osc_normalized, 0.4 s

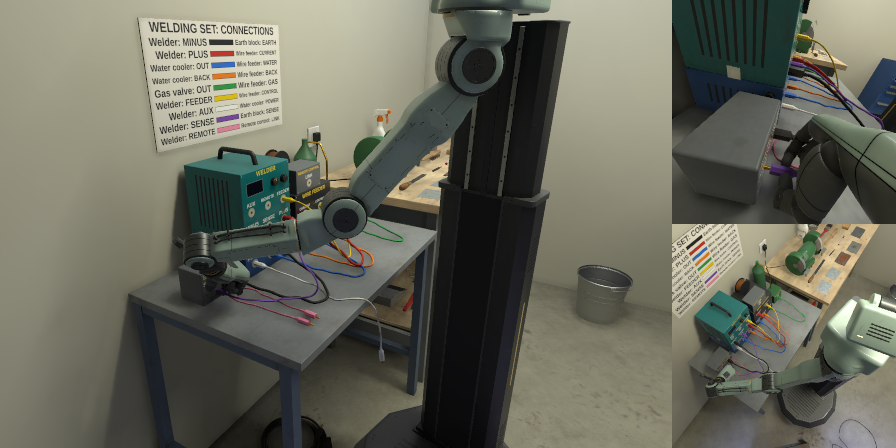R 392 -518 831, 3 -40 -92, -100 -2 -3, 2, tips 19 40 129, 25 67 131, 8 54 75, -14 52 67. Base. Camera 1004 469 1480, -69 -63 -37, -67 74 0

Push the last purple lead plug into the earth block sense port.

[0.001, -0.006, 0.003, 0.000, 0.000, 0.000, 1.00, 0.009, 0.057, -0.033, 0.012, -0.050, -0.038, 0.000, 0.000, 0.000, 0.000, 0.000, 0.000, 0.000, 0.000, 0.000]
